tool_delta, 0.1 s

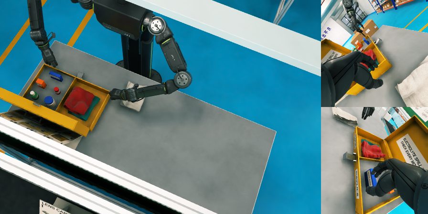R -549 1736 973, -3 100 8, 45 9 -89, 35, tips 13 15 104, 20 63 105, 5 62 105, -8 34 56, -18 32 50. L -159 1775 767, -9 100 4, 91 10 -39, 34, tips 12 -16 105, 20 -62 105, 5 -62 106, -8 -34 55, -18 -33 50. Base. Camera 1894, 6 93 37, 100 -6 0

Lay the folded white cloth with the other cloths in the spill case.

R500500500500500500499t500500500i500500500m500500500r500500500l500500499 L533559510499501500501t501500500i500500500m500500500r500500500l501500500 B500500500
